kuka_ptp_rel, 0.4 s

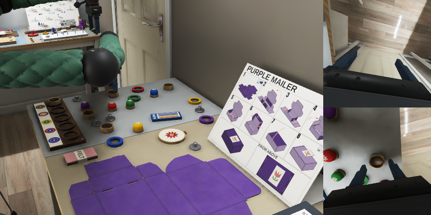R joints 90 26 -95 99 -91 84 -107, 764 25 52, 0 0 -100, 0 100 0, 63. L joints 99 58 -89 95 95 -98 37, 810 416 232, 0 0 -100, 0 100 0, 110. Torso joints 549. Base. Camera 321 -1417 647, 39 81 -43, 90 -44 -1

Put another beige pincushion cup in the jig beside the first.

R: PTP_REL {A1 -1.42, A2 -0.15, A3 -0.81, A4 -0.30, A5 -1.47, A6 -1.22, A7 0.04}
